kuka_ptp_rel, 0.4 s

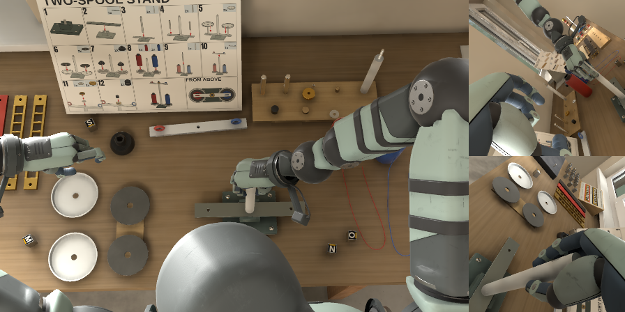R joints 119 4 21 120 -15 10 -74, 373 0 936, 0 0 -100, 21 98 0, 11, tips 13 27 104, 21 51 105, 5 49 105, -8 34 50. L joints 147 43 -30 111 -54 -45 -93, 383 279 1073, 9 -41 -91, -19 89 -42, 28, tips 13 -11 90, 13 -67 91, 5 -36 62, -8 -34 55. Torso joints 827. Base. Camera 77 30 1935, 35 0 -94, -3 -100 -1

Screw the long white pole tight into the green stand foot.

R: PTP_REL {A1 0.65, A2 -1.70, A3 2.69, A4 5.05, A5 6.64, A6 14.87, A7 17.35}
R: GRIP(0.0)
R: SET_ring({ring_x 0.0, ring_y 0.5, ring_z -1.4})
L: PTP_REL {A1 -0.05, A2 0.03, A3 0.05, A4 -0.07, A5 0.00, A6 -0.02, A7 0.04}
L: GRIP(27.5)
